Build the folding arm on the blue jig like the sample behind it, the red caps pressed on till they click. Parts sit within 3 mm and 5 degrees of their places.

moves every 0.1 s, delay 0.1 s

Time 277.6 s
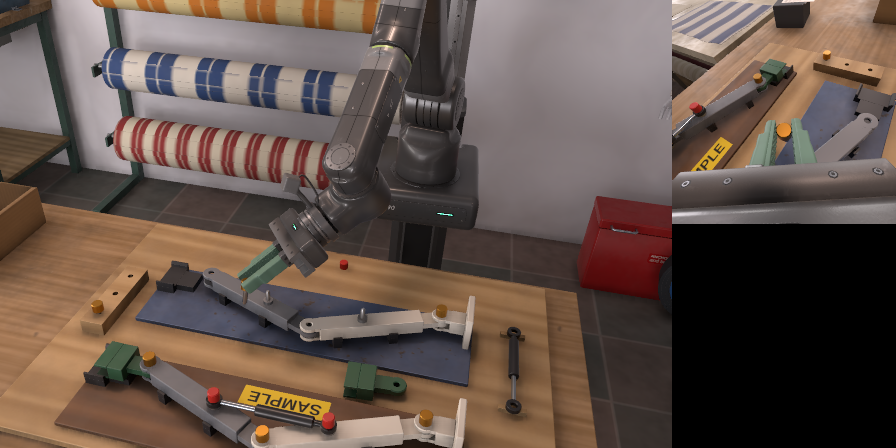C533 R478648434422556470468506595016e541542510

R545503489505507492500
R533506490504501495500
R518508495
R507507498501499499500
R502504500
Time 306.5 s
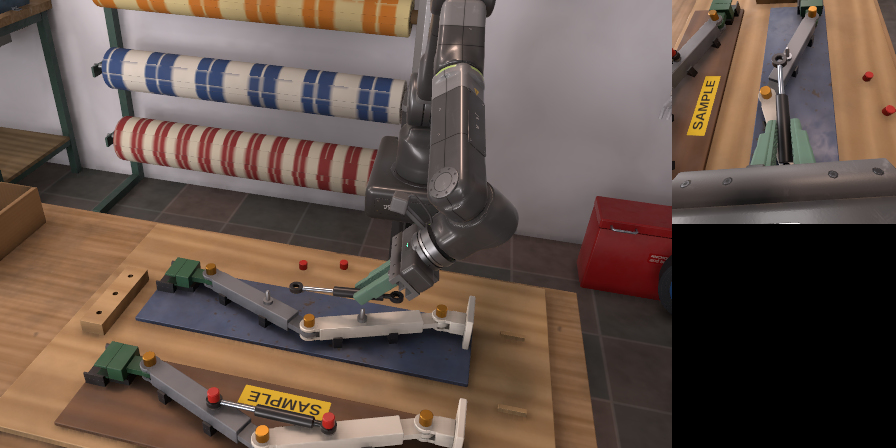C533 R517652435430570511516500599015e558548500

R475504506499506500500
R484502504499502500500
R492500502
hold
hold
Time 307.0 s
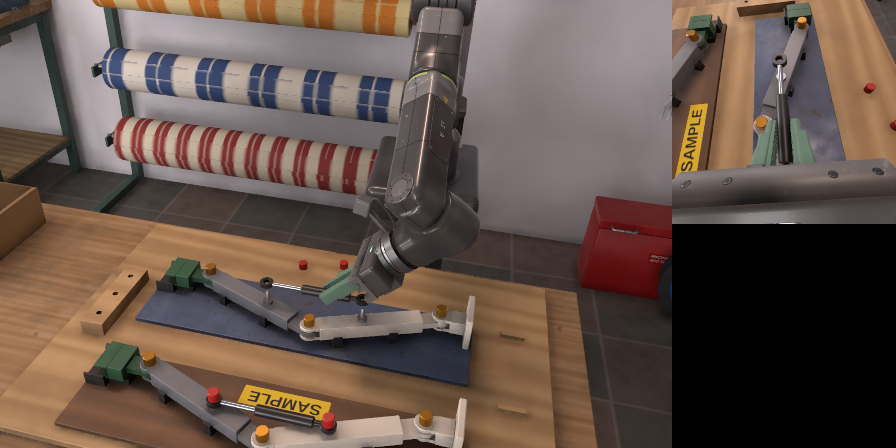C533 R507654436431570517524501597015e551551498

hold
hold
R501499501
R502499501
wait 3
R500500501
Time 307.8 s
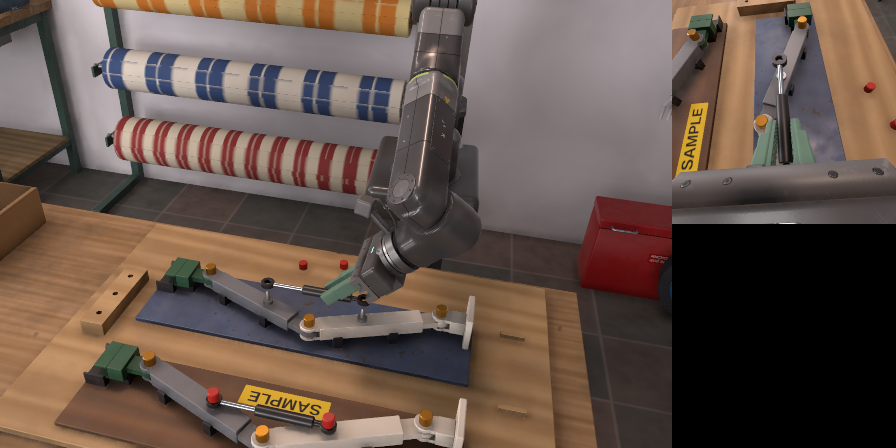C533 R508654436431570517524501597015e551551498

R500503501
R500505501
R500505501
R501505501
R501505501
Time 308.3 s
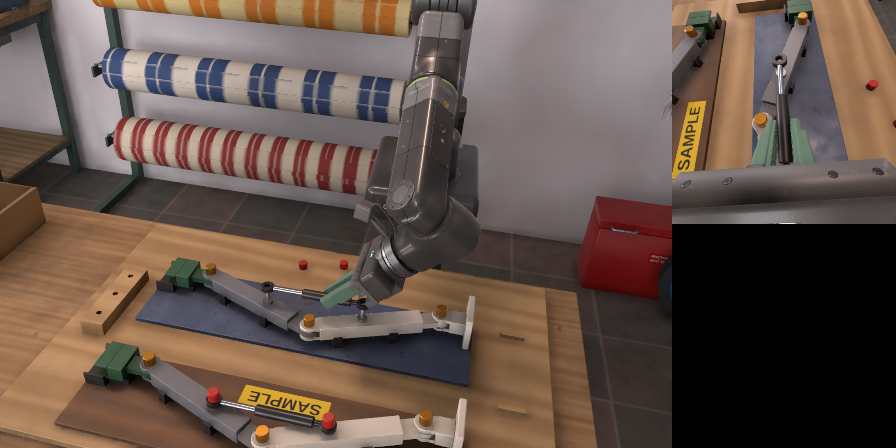C533 R507656436431570516524501597015e551552497

R500505501
R500504501
R500504501
R501505500
R500505500
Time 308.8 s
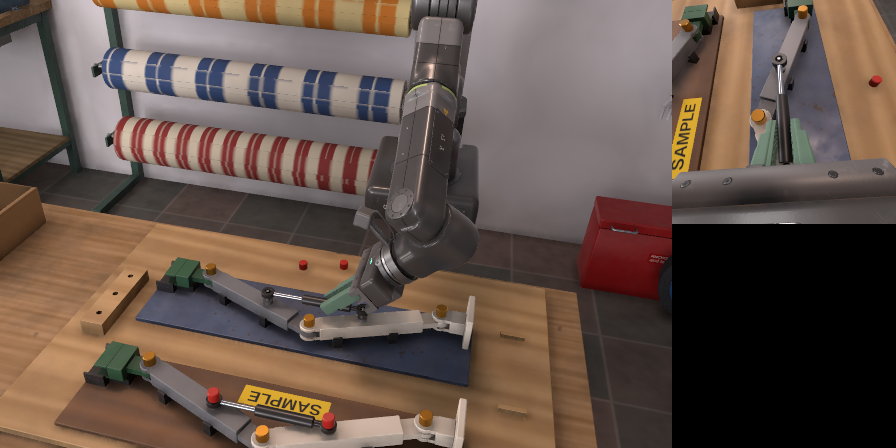C533 R507659436431570517524501597015e550553496

R500505501
R500504501
R501502501
hold
R501500501500500500500
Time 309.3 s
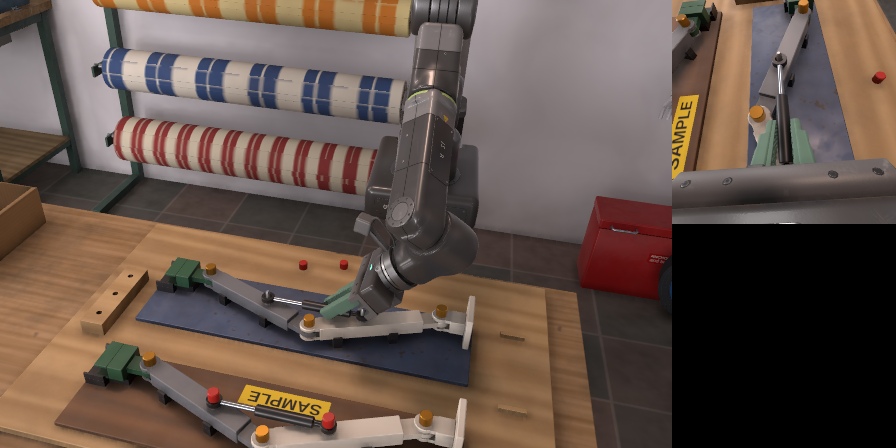C533 R508662436430570517524501597015e550555494

hold
R500500501500500500512
hold
hold
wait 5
R502493501
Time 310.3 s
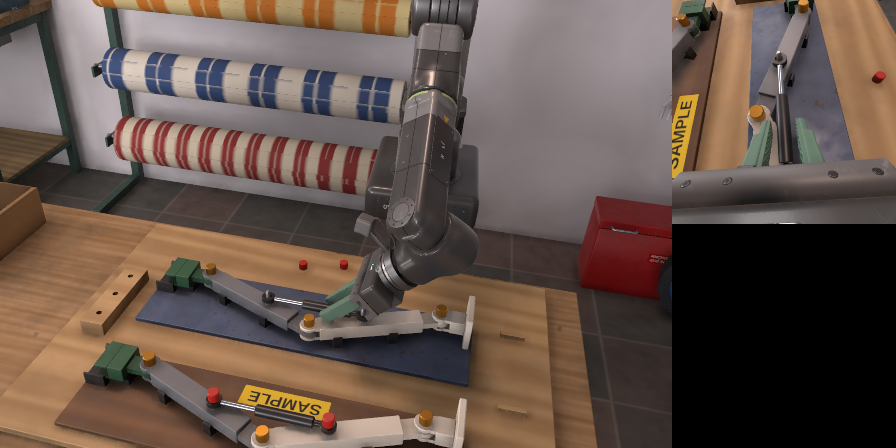C533 R508662436430570517524500597027e550555494

R504487500
R506481502
R507479506500499500509
R508484516500498500500
R509492526500496499500
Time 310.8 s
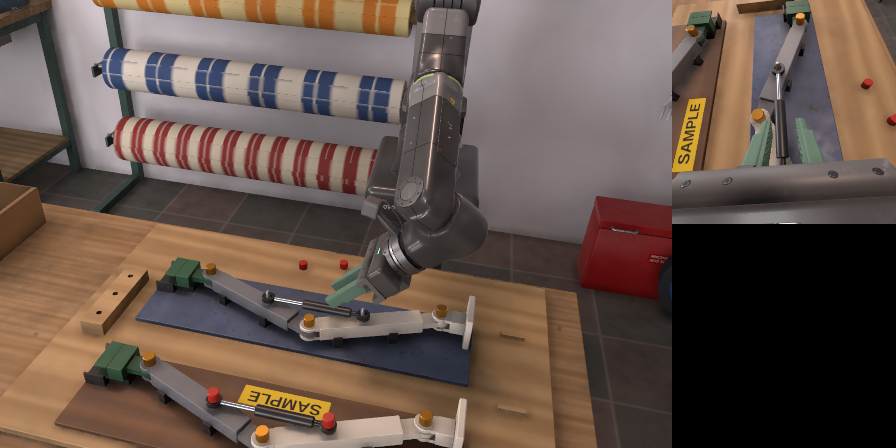C533 R510654438430570516523501597027e552550498

R512497537500493498500
R515498546500489498500
R517500552500487498500
R518502552500486498500
R517507549500487498500
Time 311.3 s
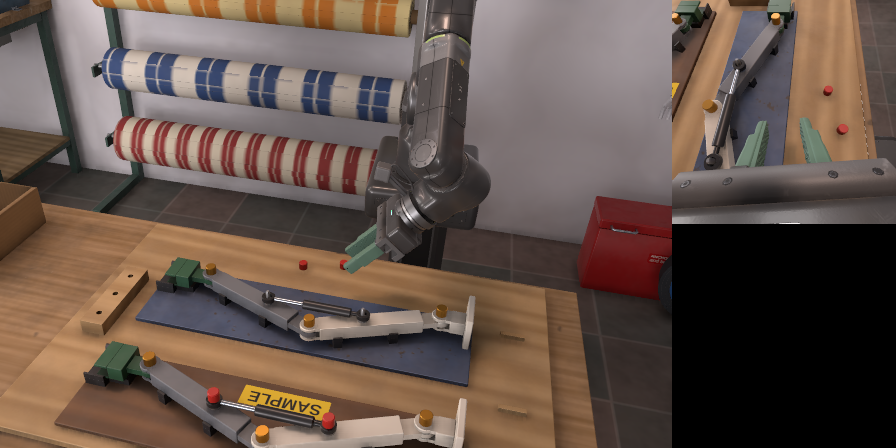C533 R517653460431572503505500600036e556537514

R516511544500488498500
R513514537500492498500
R511513529501496499500
R507510520501498499500
R504506512
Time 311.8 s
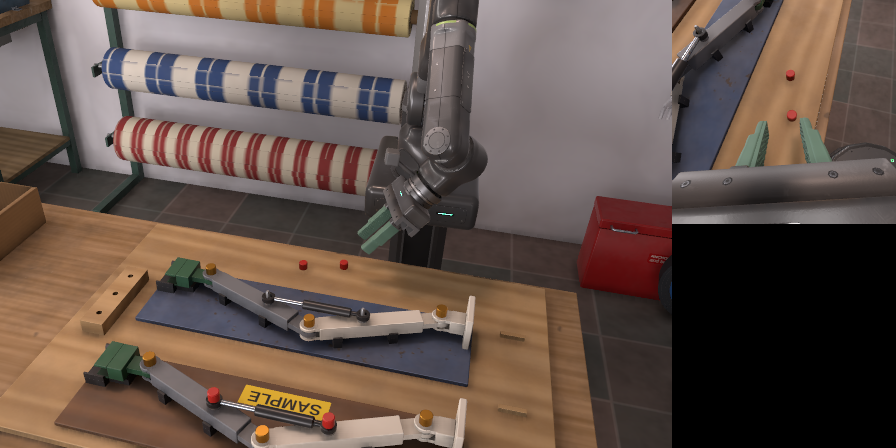C533 R524659480433574492488500599036e560530524

R502503506
hold
R500500501
hold
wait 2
R496503501
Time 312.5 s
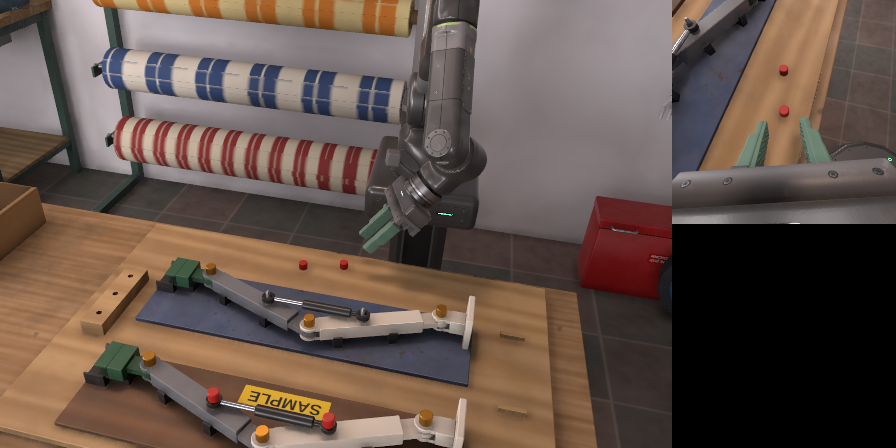C533 R525661482433574492488500599036e560530524

R492508500
R486515499
R482520498
R482519499
R484516499
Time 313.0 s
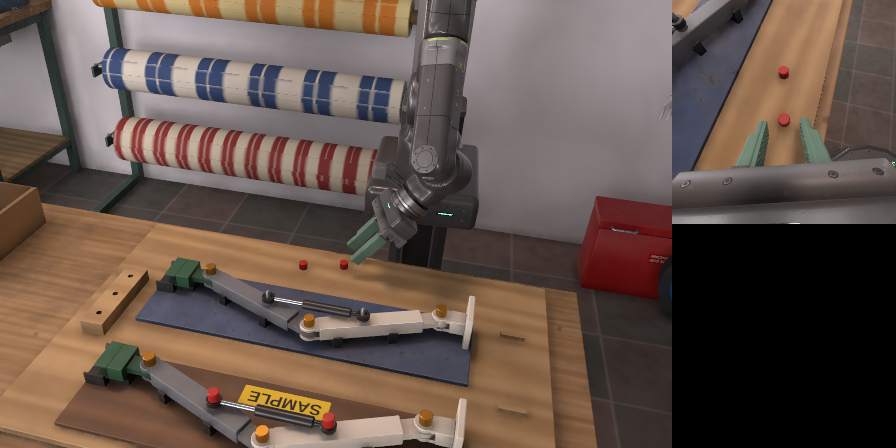C533 R518668481433574492488500599036e557534518

R489511500
R493507501
R497503501
hold
hold
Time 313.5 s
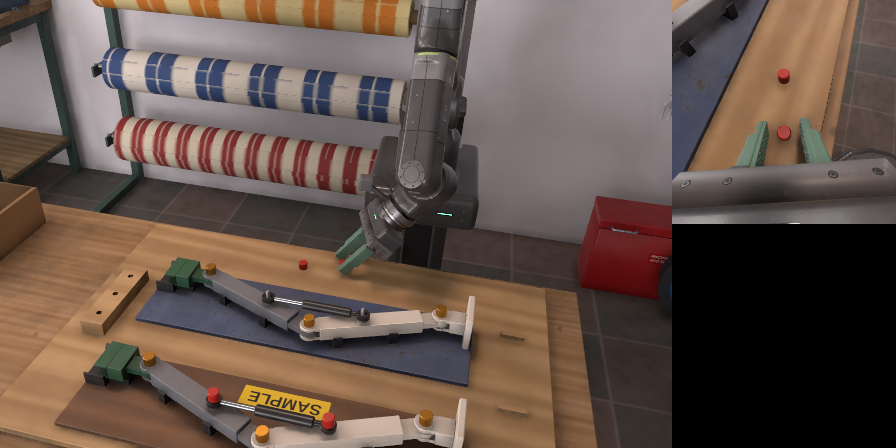C533 R514673481433574492488500599036e553538512

R501499501499500500464
hold
hold
hold
hold
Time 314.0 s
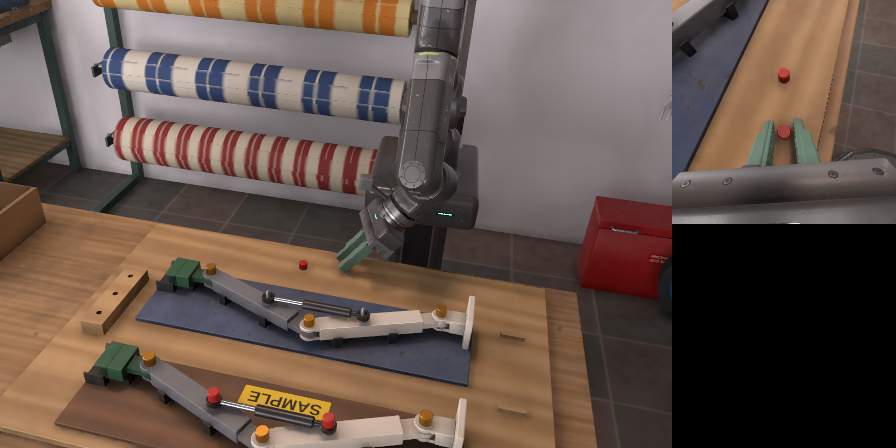C533 R514672481433574492488501599015e553538512

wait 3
R500493501
R500484500
R501472495500499500500
R502463486500498501500
R504465471500496500500
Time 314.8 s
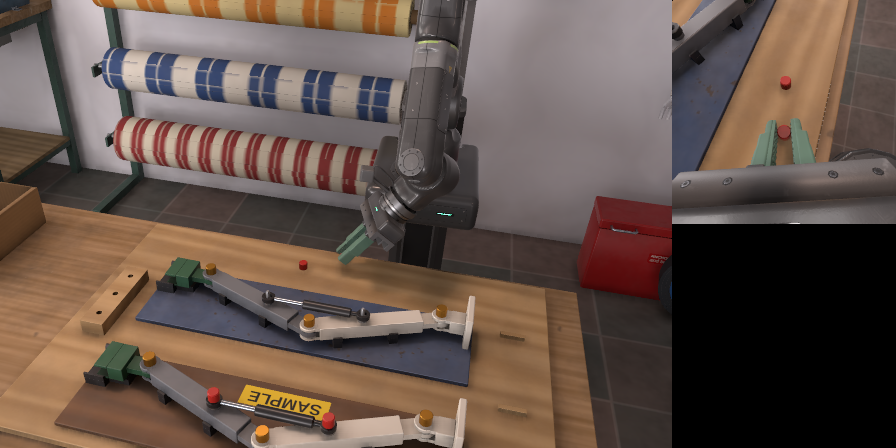C533 R514666480433574491488500599015e554534519

R505473457500494500500
R506481446500492500500
R507487441500492500500
R507490440500492500500
R506492443500493500500
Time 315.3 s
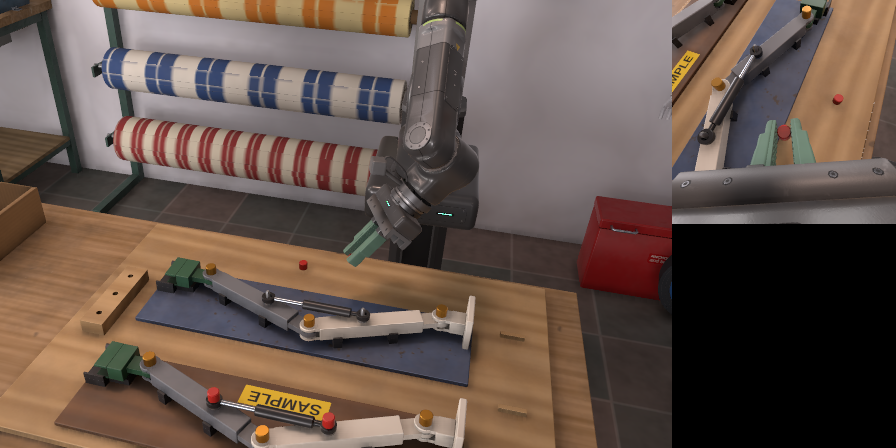C533 R517653456435574485477500597015e556532521

R505495452499495500500
R504500463499497500500
R503504478
R502507490
R501505498
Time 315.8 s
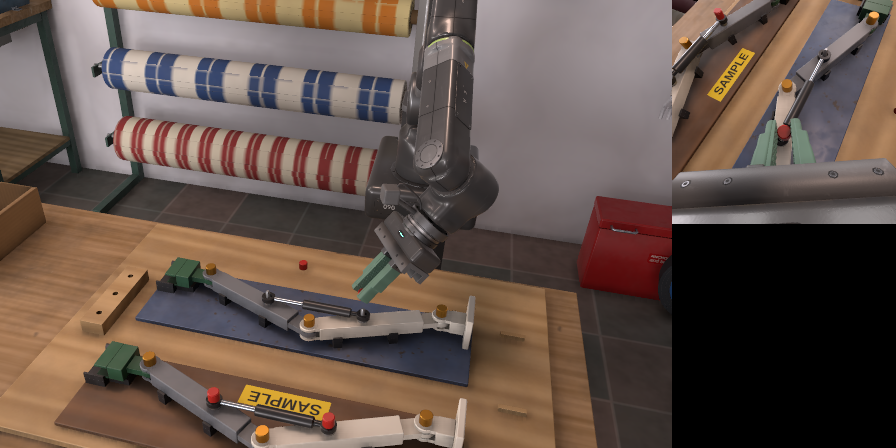C533 R520652433436574480470499595015e557539510

hold
hold
R500499501
hold
R499502501
R499505501
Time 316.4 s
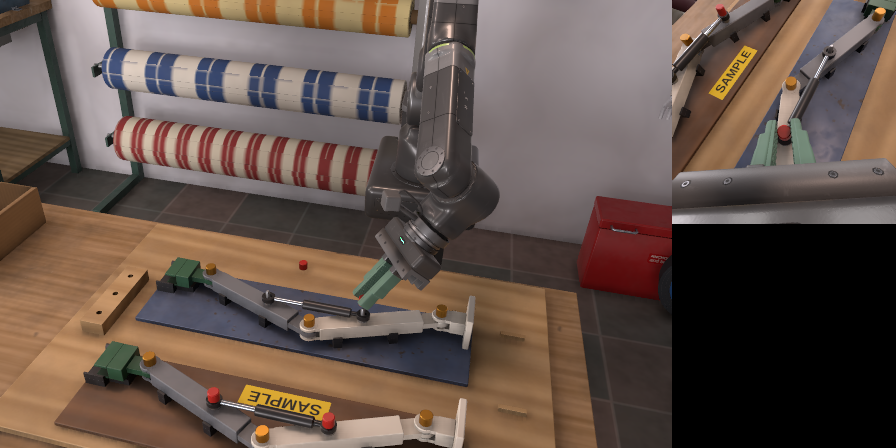C533 R520653432436574480469500595015e557540509

R500506501
R500506501
R500506501
R500507501
R500508501
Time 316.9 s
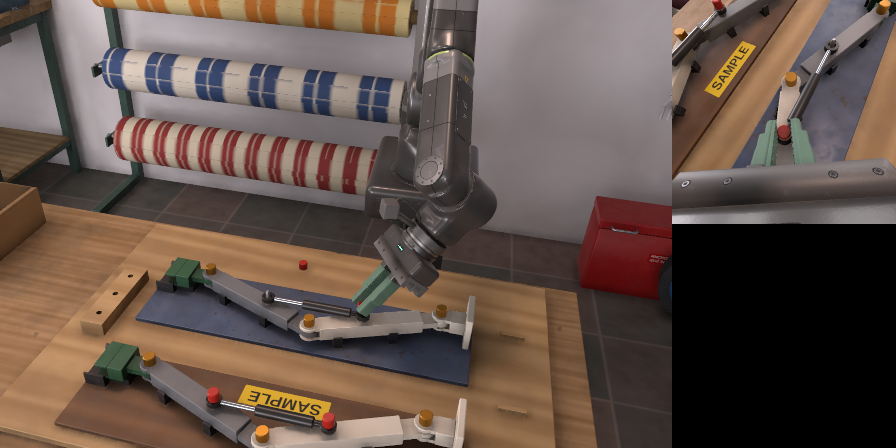C533 R520657432436574480469500595015e556542507

R500507501
R500509501
R500512501
R500513501
hold
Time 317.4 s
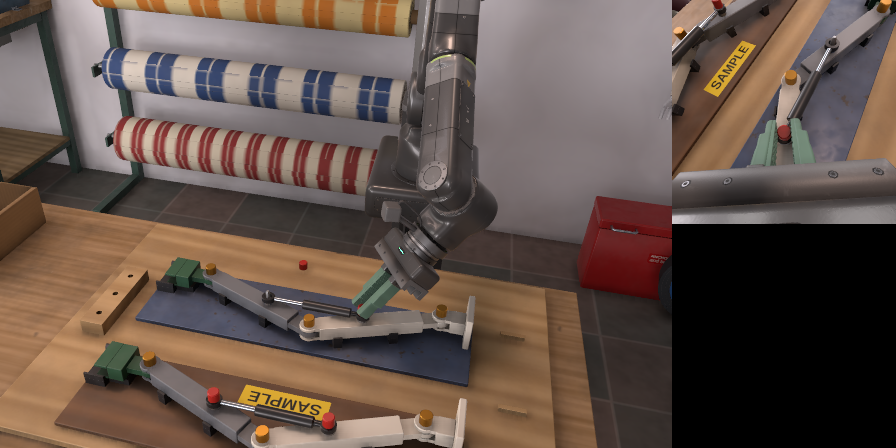C533 R520658432435573479469500595015e557543505

R500510501
R499507501
R499506501
hold
hold
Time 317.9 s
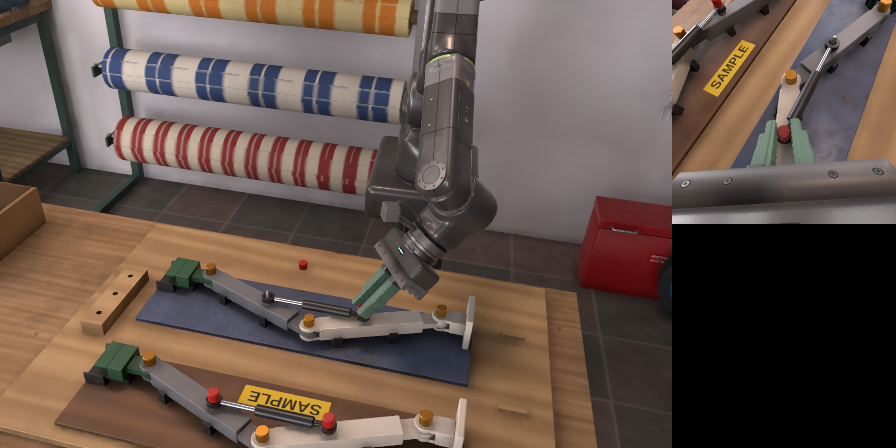C533 R520658432435573479469500595015e556543505

R500503501
R500500501
R500498501
R500497501
hold
hold
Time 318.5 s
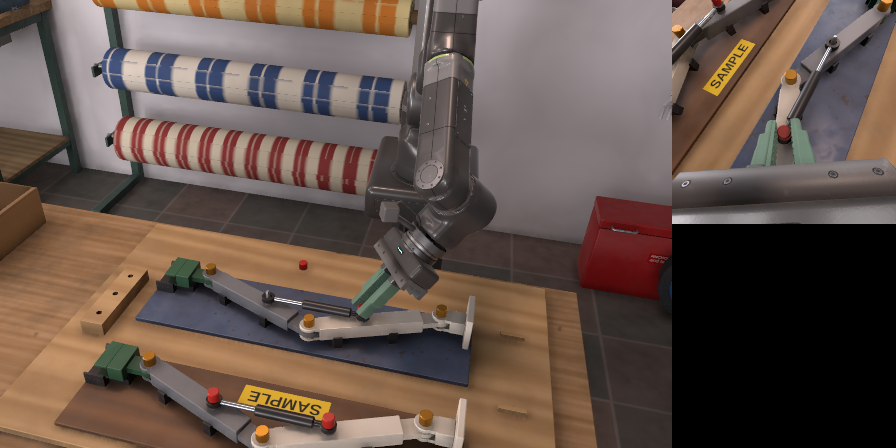C533 R520658432436574480469500595015e556543506

hold
R500499501
R500500501500500500513
hold
hold
hold
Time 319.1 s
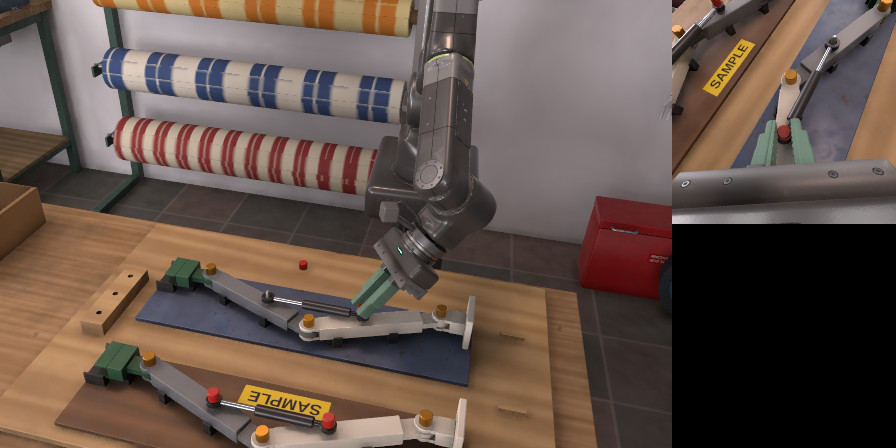C533 R520658432436574480469500595025e556543506

hold
hold
R503492501
R504484503500500500508
R504480507
R501480513500501500500
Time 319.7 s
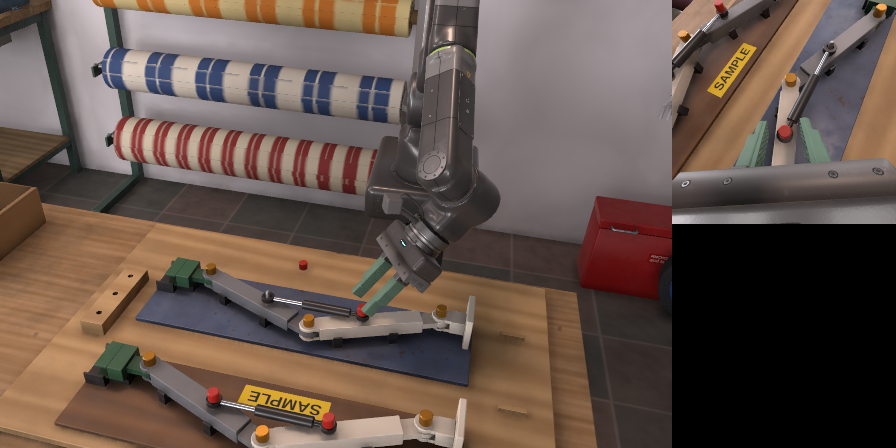C533 R521654433436574480469500595036e557541508

R494486526500503500500
R486493539499507501500
R481498553499511501500
R480501561500514501500
R480508563501515501500
